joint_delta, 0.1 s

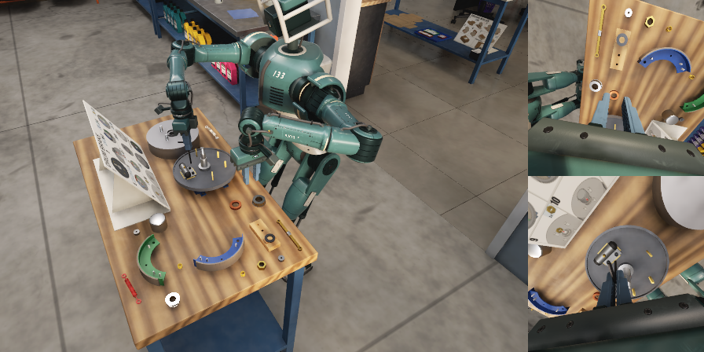R joints 100 10 -93 80 -79 86 -76, 474 33 161, 0 8 -100, -55 -83 -7, 4. L joints 123 73 -108 112 107 -97 129, 387 339 209, -1 -7 -100, 100 1 -1, 22. Torso joints 386. Base. Camera 767 1065 947, -38 -64 -67, -87 50 1

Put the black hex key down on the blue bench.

R485580558593514444428496 L477474526501564556531500 B500500500
